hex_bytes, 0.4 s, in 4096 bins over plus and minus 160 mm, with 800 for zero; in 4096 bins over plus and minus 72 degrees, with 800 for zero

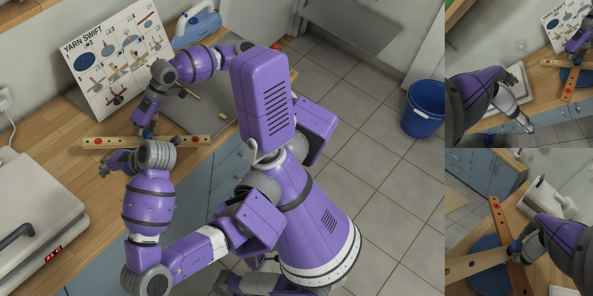R -143 1332 1048, 1 100 1, -62 1 -78, 15, tips 14 26 124, 15 68 125, 6 44 69, -10 40 61. L -156 1130 740, 0 100 0, 87 0 -50, 96, tips 15 12 123, 21 -106 124, 4 -106 125, -13 -107 122. Base. Camera 1465, 6 80 60, 100 -8 0

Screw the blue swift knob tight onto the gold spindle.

7FE80180E80480BC54FD88008008008008008008018017C98008077D8800800800800800800000800800800800800800800800800800800800800800800
